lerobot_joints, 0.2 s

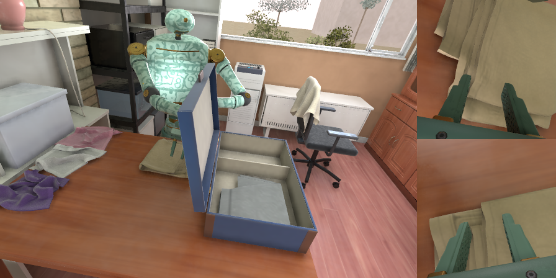R joints 59 -14 -49 47 18 -93 -89, 657 -2 86, 62 -26 -74, -29 -95 9, 40. L joints 47 38 -70 120 43 -75 -92, 468 70 80, 56 -37 -74, -27 -93 26, 40. Torso joints 320. Base. Camera 1510 -11 709, -84 15 -52, 12 99 9
{"right_j1.pos": 59.4, "right_j2.pos": -14.4, "right_j3.pos": -49.3, "right_j4.pos": 47.3, "right_j5.pos": 17.8, "right_j6.pos": -92.8, "right_j7.pos": -88.5, "right_grip.pos": 37, "left_j1.pos": 47.0, "left_j2.pos": 38.5, "left_j3.pos": -69.5, "left_j4.pos": 120.2, "left_j5.pos": 42.9, "left_j6.pos": -75.3, "left_j7.pos": -92.3, "left_grip.pos": 36, "t1.pos": 319.6, "forward.pos": 0.0, "left.pos": 0.0, "turn_left.pos": 0.0}

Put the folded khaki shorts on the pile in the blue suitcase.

{"right_j1.pos": 55.5, "right_j2.pos": -10.8, "right_j3.pos": -45.7, "right_j4.pos": 61.2, "right_j5.pos": 20.3, "right_j6.pos": -103.4, "right_j7.pos": -89.0, "right_grip.pos": 39, "left_j1.pos": 49.4, "left_j2.pos": 36.9, "left_j3.pos": -69.6, "left_j4.pos": 124.0, "left_j5.pos": 47.0, "left_j6.pos": -85.5, "left_j7.pos": -88.5, "left_grip.pos": 39, "t1.pos": 319.6, "forward.pos": -0.1, "left.pos": -0.2, "turn_left.pos": 0.0}
